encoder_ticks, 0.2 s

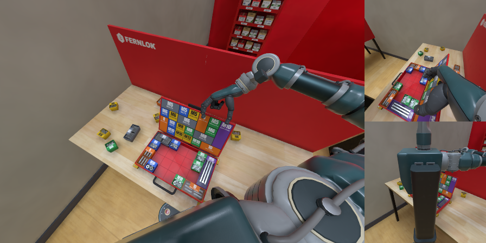R joints 83 93 -85 118 129 -68 -18, 343 -249 328, -43 32 -84, 69 72 -8, 77, tips 15 1 124, 23 93 125, 6 93 126, -10 40 66, -22 39 60. Torso joints 852. Base. Head -20 55. Camera 120 -32 712, 54 -19 -82, -34 -94 0
2998,3105,1081,3387,3518,1271,1845,77,15,1,124,23,93,125,6,93,126,-10,40,66,-22,39,60,852,0,0,2048,1821,2674

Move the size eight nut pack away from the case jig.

2998,3106,1081,3389,3518,1272,1846,77,15,0,124,23,93,125,6,93,125,-10,40,67,-21,39,60,852,2,-7,2077,1822,2675
